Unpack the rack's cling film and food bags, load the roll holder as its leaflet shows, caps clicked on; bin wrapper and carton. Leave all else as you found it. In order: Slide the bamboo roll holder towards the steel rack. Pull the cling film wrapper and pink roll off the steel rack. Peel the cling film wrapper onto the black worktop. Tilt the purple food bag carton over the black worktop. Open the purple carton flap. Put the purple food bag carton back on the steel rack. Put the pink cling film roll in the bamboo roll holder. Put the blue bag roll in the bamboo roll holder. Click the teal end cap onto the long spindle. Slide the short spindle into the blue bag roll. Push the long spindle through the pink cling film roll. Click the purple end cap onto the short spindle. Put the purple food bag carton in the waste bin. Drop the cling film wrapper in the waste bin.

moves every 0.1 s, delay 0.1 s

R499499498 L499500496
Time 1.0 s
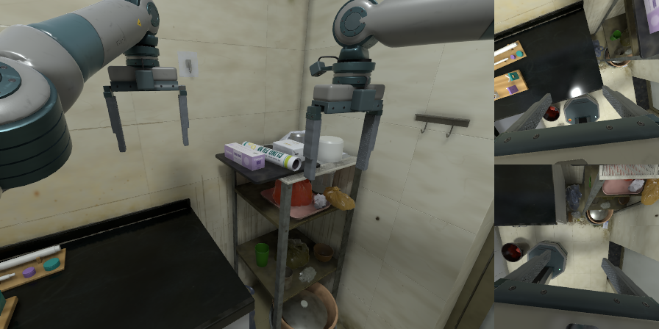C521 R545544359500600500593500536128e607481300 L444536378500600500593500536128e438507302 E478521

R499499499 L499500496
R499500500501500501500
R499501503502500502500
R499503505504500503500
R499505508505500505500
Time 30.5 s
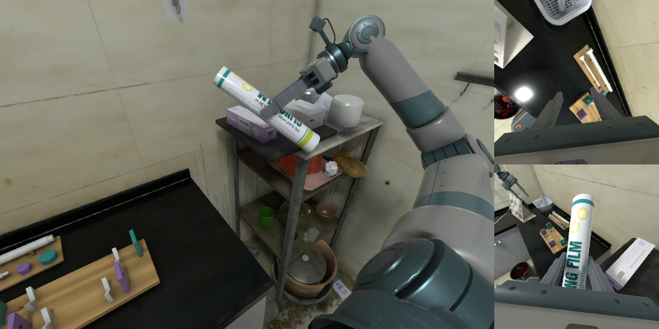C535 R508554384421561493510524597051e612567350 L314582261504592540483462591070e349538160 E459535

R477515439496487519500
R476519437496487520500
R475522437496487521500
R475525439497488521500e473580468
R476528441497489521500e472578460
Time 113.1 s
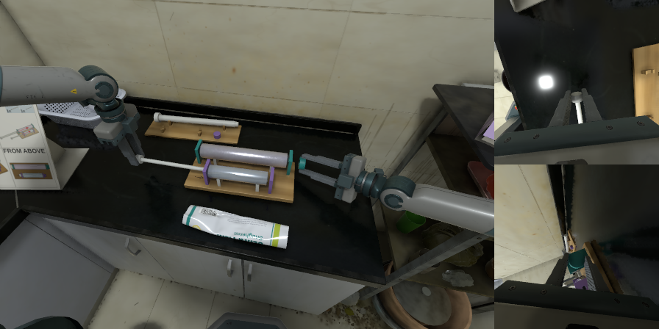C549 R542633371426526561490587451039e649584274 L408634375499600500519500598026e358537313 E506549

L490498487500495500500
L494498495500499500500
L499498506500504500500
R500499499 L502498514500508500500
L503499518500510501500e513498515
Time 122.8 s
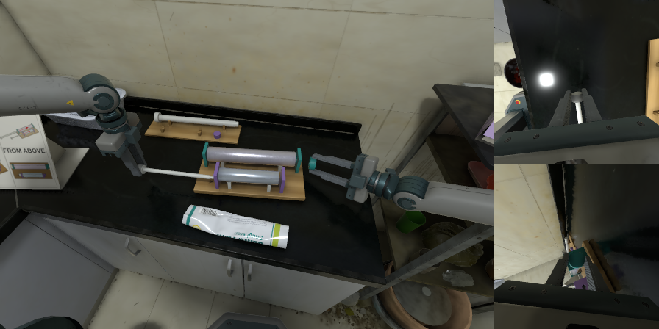C549 R551633371426526561490587451039e652573275 L414634365498600500515500599026e356539310 E506549

L512499499
L513498497
L513498495500500499500
L512498495
L511498496500499499500
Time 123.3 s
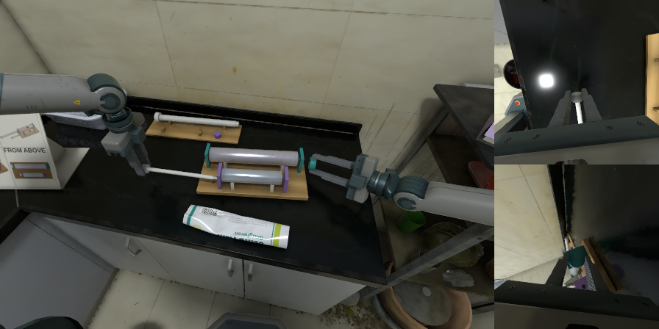C549 R551633371426526561490587451039e652573275 L417634365497600500516500599026e358538312 E506549

L509498492500496499500
L507498488500493499500
L505498484500491499500
L503498483500489499500
L502498482500489499500
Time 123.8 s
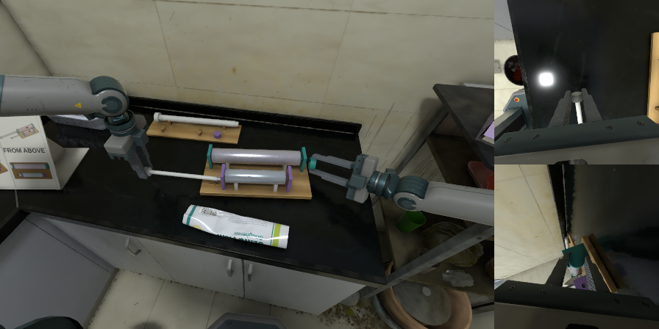C549 R551633371426526561490587451039e652573276 L419634362497600500511500599026e358539312 E506549

L502498483500489499500
L504498488e499498498
L505498493
hold
hold
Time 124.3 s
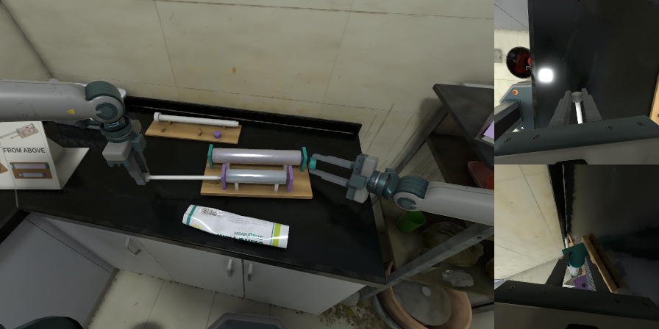C549 R551632371426526561490587451039e652573276 L419634356497600500499500600026e356538309 E506549

hold
R509499499
R517499499
R517499499
hold
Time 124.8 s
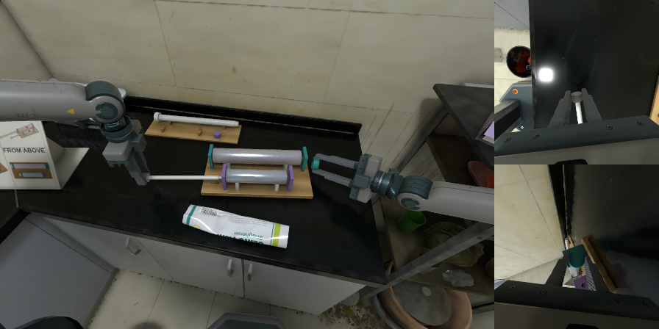C549 R554632371426526562490587451039e652571275 L419633356497600500499500600026e356538309 E506549

hold
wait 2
L497499497500498499500
L492499496
L492499501500501499500
L496499509500505500500
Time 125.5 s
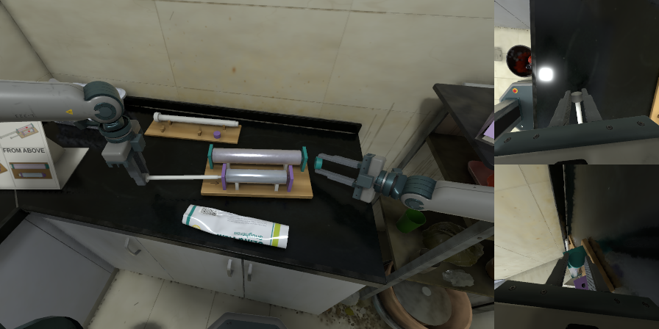C549 R555632371426526561490587451039e653569275 L418633355498600499497500600026e354538308 E506549

L501499515500508500500
R500500499 L503499518500510500500
L504499518501510500500
L504499517501509500500
L505499512501507500500
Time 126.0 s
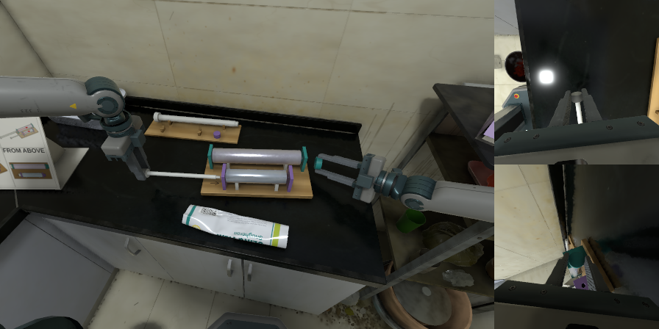C549 R555632371426526561490587451039e653569275 L418633361498600499508501600026e356538311 E506549

L506499506
L509499502
L511499499
L511499497
L511498495
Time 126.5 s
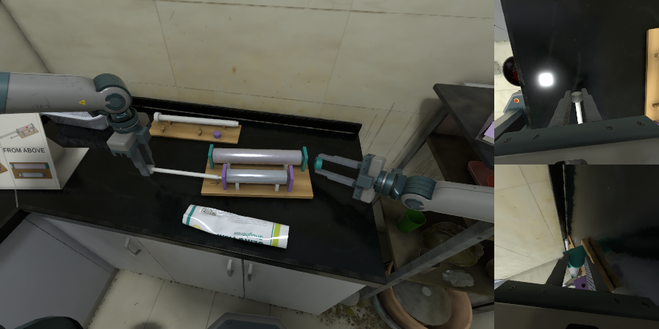C549 R555632371426526561490587451039e653569275 L421634365497600500515500599027e359538314 E506549

L511498495e506496506
L511498496500499499500
L509498492500496499500
L506498488500493499500
L504498484500490499500
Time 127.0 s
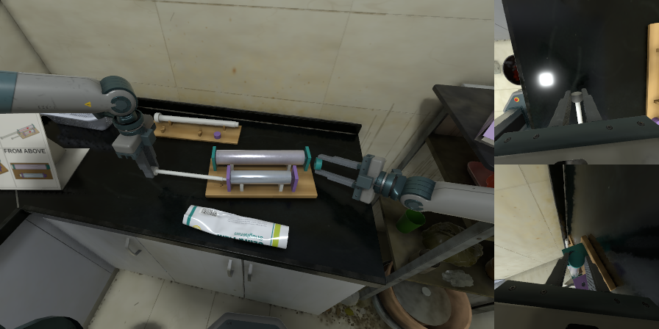C549 R555633371426526561490587451039e653569275 L424634363497600500514500599026e361538315 E506549

L503498483500489499500
L502498482500489499500
L502498483500489499500
L503498488500492499500
L505499493
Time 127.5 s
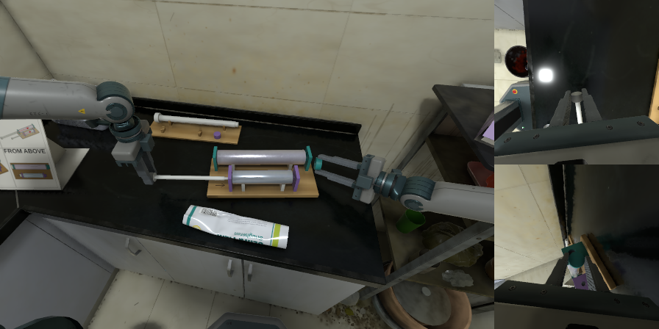C549 R555633371426526561490587451039e653569275 L424634356497600500500500600026e359538313 E506549

hold
L504499499
hold
hold
L499498500
L496498498500498499500
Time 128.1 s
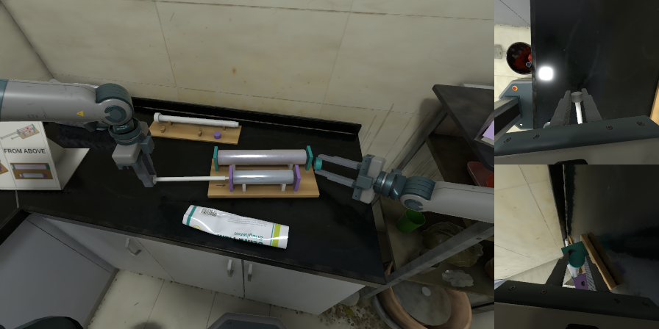C549 R555633371426526561490587451039e653569275 L424634355497600499497501600026e358538313 E506549

L497498492500494500500
L498499483500491500500
L501499477500488501500
L503499475500487501500
L504499474499487501500e499498498
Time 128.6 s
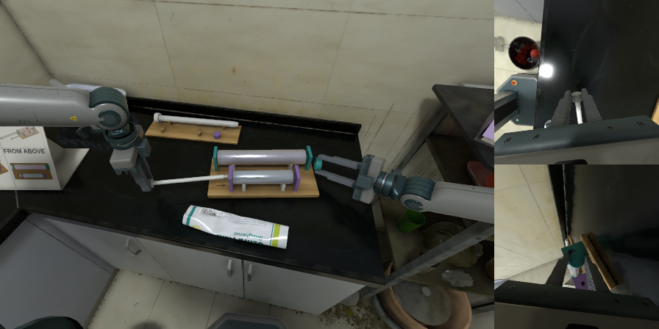C549 R555633371426526561490587451039e653569275 L424634350497600499486500599026e356539310 E506549

L504499476499488501500
L502499483499491500500
L501499490
hold
hold
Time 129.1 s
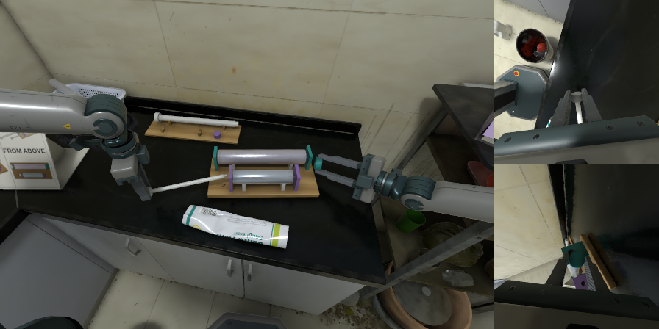C549 R555633371426526561490587451039e653569275 L425634342496600498472501596026e355538309 E506549

hold
L499499499501501501500
L499500499
L500500499501501501500
L502500499
L503499499
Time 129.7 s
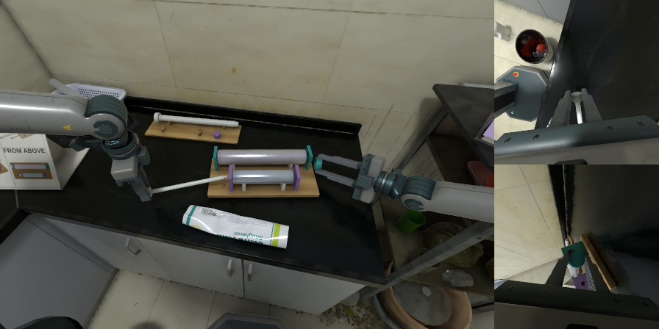C549 R555633371426526561490587451039e653569275 L425634342495600499473500596026e355538309 E506549

L505499499
L505499499
L506499499
hold
hold
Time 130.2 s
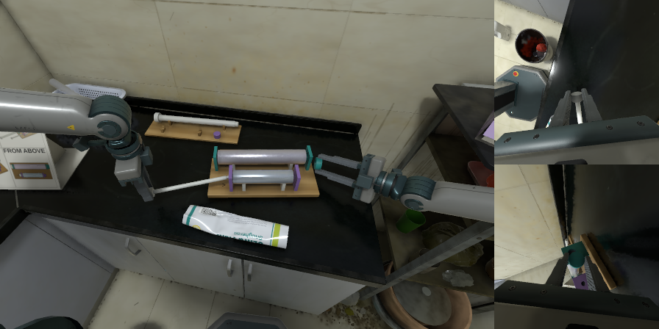C549 R555633371426526561490587451039e653569275 L427634342495600499473500596026e356538310 E506549

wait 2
L501500502
L503500505
L506500505
L507500504500500500500
L506499507500502500500
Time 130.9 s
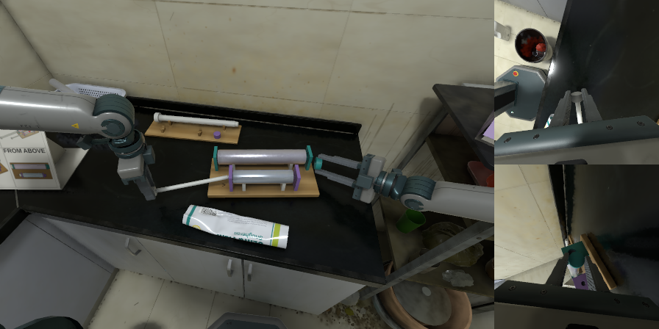C549 R555633371426526561490587451039e653569275 L428634343495600498474500597026e358538312 E506549

L502499512500505500500
L500499516501508500500
L498499518501508500500
L498499518501508500500
L498499518501509500500
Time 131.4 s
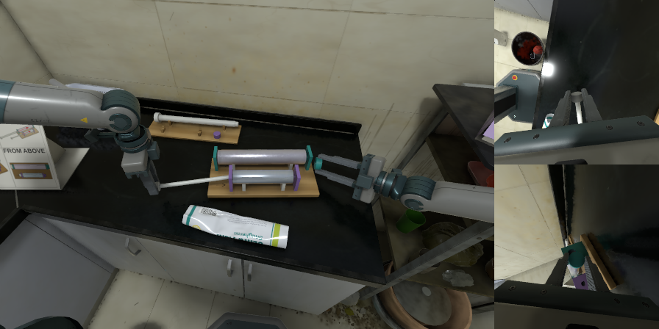C549 R555633371426526561490587451039e653569275 L429634348495600499483500599026e360538315 E506549

L498499518501509500500e509496508
L499499517501508500500e509495508
L500499512501506501500e507497507
L501499506
L501499501
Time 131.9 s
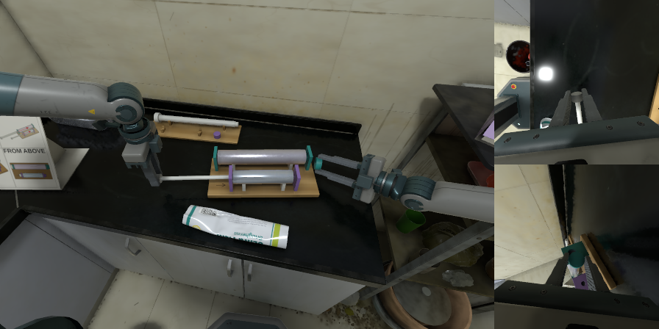C549 R555633371426526561490587451039e653569275 L429634356495600500496500600026e362537317 E506549

hold
hold
L511499499
L523499499
L537498499
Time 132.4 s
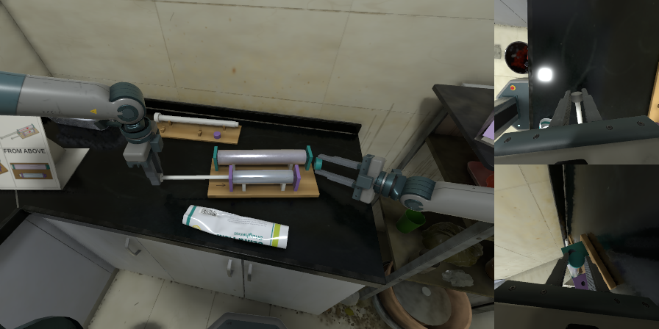C549 R555633371426526561490587451039e653569275 L430634356495600500497500600026e363537318 E506549

L546499500
L552499500e543495533
L554499499499500500500
L555499499
L556499499
